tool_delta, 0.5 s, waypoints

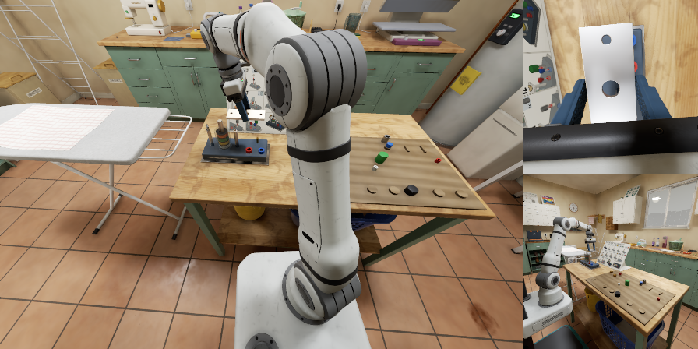R -54 334 553, 25 97 -1, -7 1 -100, 54. Base. Camera 527, 0 77 63, 100 0 0

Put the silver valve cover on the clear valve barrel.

R406509474500500500490 B500500500
